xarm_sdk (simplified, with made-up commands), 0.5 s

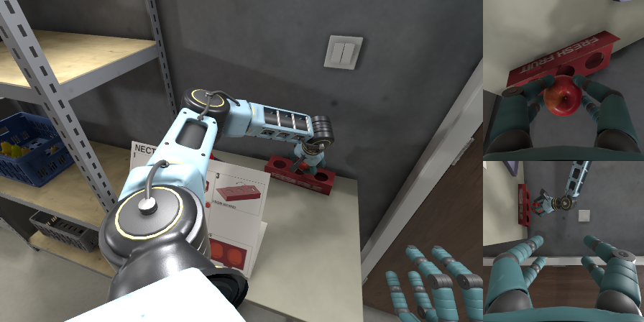R 399 119 285, 43 90 0, 0 0 100, 57, tips 19 -37 131, 19 37 131, -19 37 131, -19 -37 131. L 545 540 117, 27 40 -88, -37 89 29, 25, tips 19 21 130, 19 -20 130, -19 -35 131, -19 34 131. Base. Head 65 40. Camera 90 79 638, 33 69 -64, 90 -43 0
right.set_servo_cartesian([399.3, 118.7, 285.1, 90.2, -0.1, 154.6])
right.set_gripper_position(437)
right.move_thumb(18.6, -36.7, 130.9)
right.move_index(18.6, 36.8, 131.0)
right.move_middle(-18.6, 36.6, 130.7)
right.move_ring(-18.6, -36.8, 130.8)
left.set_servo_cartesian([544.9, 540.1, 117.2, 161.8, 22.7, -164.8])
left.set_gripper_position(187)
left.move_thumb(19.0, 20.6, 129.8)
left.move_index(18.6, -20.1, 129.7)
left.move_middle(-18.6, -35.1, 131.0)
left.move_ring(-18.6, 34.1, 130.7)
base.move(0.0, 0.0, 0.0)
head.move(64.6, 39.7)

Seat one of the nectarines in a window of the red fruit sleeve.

right.set_servo_cartesian([399.7, 118.5, 285.0, 90.2, -0.1, 154.7])
right.set_gripper_position(444)
right.move_thumb(18.6, -37.4, 130.9)
right.move_index(18.6, 37.3, 131.0)
right.move_middle(-18.6, 37.1, 130.6)
right.move_ring(-18.6, -36.9, 130.8)
left.set_servo_cartesian([610.2, 509.0, 99.7, 180.5, 34.7, -141.3])
left.set_gripper_position(74)
left.move_thumb(18.6, 14.1, 128.0)
left.move_index(18.6, -9.9, 126.2)
left.move_middle(-18.6, -18.2, 127.9)
left.move_ring(-18.6, 19.1, 128.1)
base.move(0.2, -0.2, 0.0)
head.move(64.5, 39.7)
